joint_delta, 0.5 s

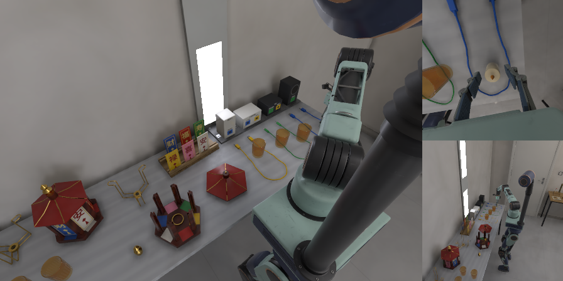R joints 59 73 -4 54 4 53 -66, 349 -571 53, 0 0 -100, 6 -100 0, 67. Torso joints 431. Base. Camera -113 389 873, 61 -34 -71, -54 -84 -7

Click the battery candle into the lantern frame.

R500510500495500494500500 B500500500
